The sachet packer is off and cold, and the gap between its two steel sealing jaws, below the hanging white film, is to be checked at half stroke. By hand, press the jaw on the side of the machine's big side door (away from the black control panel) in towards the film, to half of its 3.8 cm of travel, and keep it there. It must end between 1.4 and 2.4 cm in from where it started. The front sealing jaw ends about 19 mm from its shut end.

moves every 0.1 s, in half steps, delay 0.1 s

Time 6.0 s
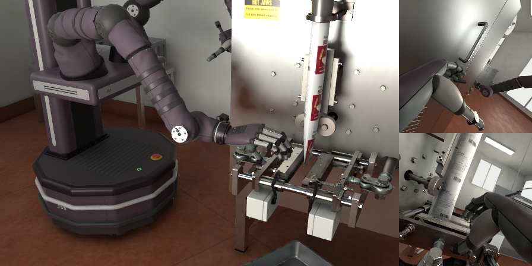C523 R549632511573566485554430454071t516493639i521579641m504579641r488580636l473583621e439547550 L520592636448525418424531557114t515524637i521391641m504391641r487390636l472389618e503507716

R526490485t489512500i500515500m500515500r500514500l500515500
R513490490t488501502i500526500m500525500r500523501l499526499
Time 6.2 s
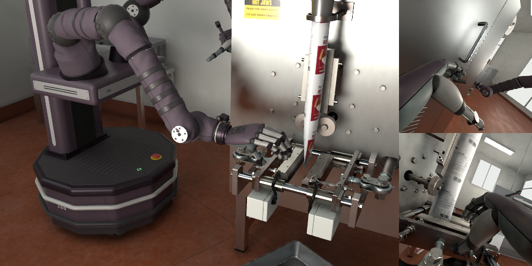C523 R550631511574566484553429454083t515490640i521589641m504589641r487589636l473593622e439547550 L520592636448525418424531557114t515524637i521391641m504391641r487390636l472389618e503507716

R497492500t488495500i500526499m500526499r500524500l499524497
R477500512t490498499m500515499r500516499
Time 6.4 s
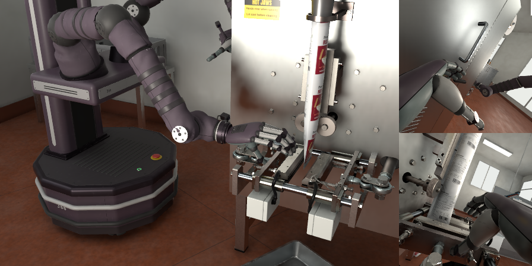C523 R550630511575564483551427455107t509482639i521604641m504603641r487603637l472608620e439547550 L521592636448525418424531557114t515524637i521391641m504391641r487390636l472389618e503507716

R455494522t495500500
R443468527497500497500t501497499
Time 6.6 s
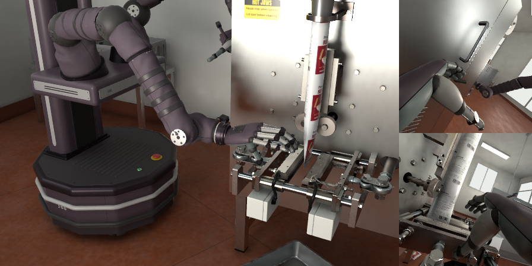C523 R548631512577562481549425456110t504484639i521609640m504609640r487609636l472611618e438546549 L521592636448525418424530557114t515524637i521391641m504391641r487390636l472389618e503507716

R434444528500498503500t509493499
R428422526502494507500t510494499
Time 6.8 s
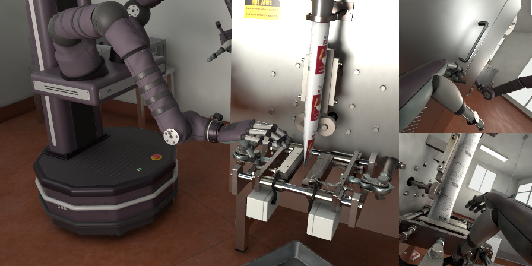C523 R542627514576562481550425456114t508480638i521609640m504609640r487610636l472611618e435540549 L520592636448525418424531557114t515524637i521391641m504391641r487390636l472389618e503507716

R421412525502494510500t507495499
R415406522501492511500e426386510
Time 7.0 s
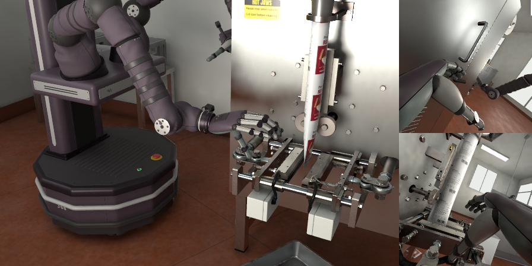C523 R536620516575564483552427456114t514476637i521609640m504609640r487610636l472611618e430531549 L520592636448525418424531557114t515524637i521391641m504391641r487390636l472389618e502507716

R412408520501494511500t501499500
R412416514504494511500
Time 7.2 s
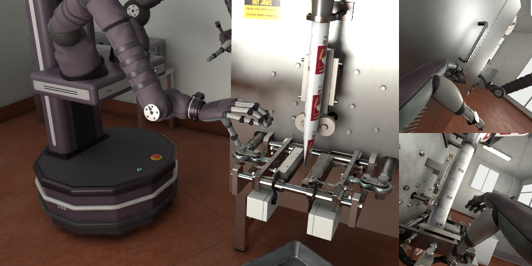C523 R526610518573567484556429457114t515475637i521609640m504609640r487610636l472611618e424521551 L520592636448525418424531557114t515524637i521391641m504391641r487390636l472389618e502507716

R419426512504494511500
R427440509
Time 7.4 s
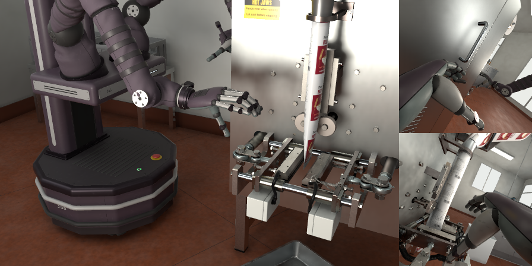C523 R521606519572568486558431457114t515475637i521609640m504609640r487610636l472611618e417513553 L520592636448525418424531557114t515524637i521391641m504391641r487390636l472389618e502507716

R445456506502496507500
R466476503
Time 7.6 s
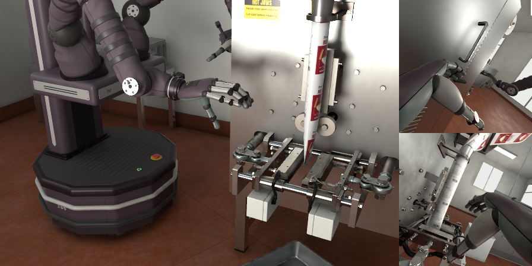C523 R515601520570570487560432458114t515475637i521609640m504609640r487610636l472611618e412508555 L520592636448525418424531557114t515524637i521391641m504391641r487390636l472389618e502507716

hold
hold
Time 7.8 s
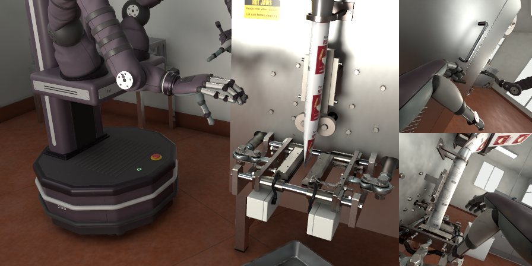C523 R514600520570571488561433458114t515475637i521609640m504609640r487610636l472611618e411506555 L520592636448525418424531557114t515524637i521391641m504391641r487390636l472389618e502507716

hold
hold
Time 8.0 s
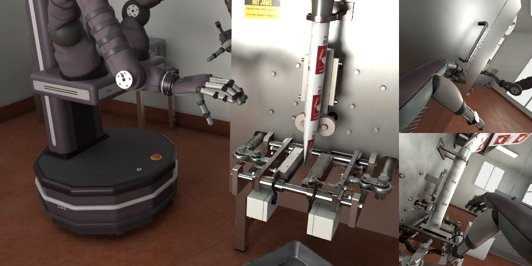C523 R514600520570571488561433458114t515475637i521609640m504609640r487610636l472611618e411506555 L520592636448525418424531557114t515524637i521391641m504391641r487390636l472389618e502507716

hold
hold
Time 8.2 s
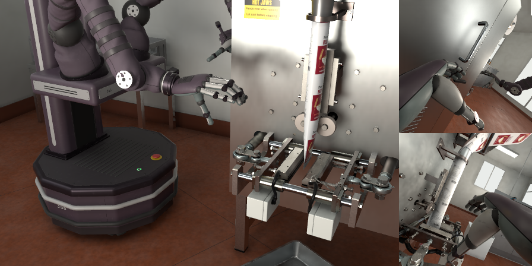C523 R514600520570571488561433458114t515475637i521609640m504609640r487610636l472611618e411506555 L520592636448525418424531557114t515524637i521391641m504391641r487390636l472389618e502507716

hold
hold
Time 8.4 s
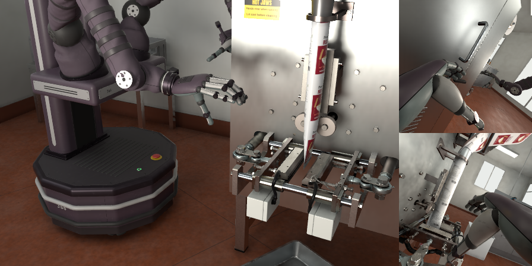C523 R514600520570571488561433458114t515475637i521609640m504609640r487610636l472611618e411506555 L520592636448525418424531557114t515524637i521391641m504391641r487390636l472389618e502507716

hold
hold
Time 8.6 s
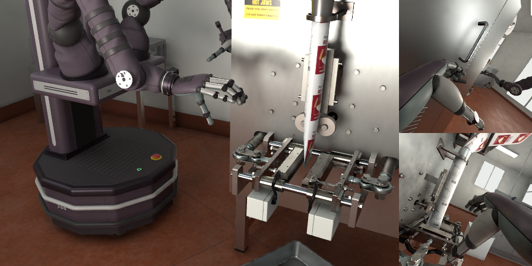C523 R514600520570571488561433458114t515475637i521609640m504609640r487610636l472611618e411506555 L520592636448525418424531557114t515524637i521391641m504391641r487390636l472389618e502507716

done
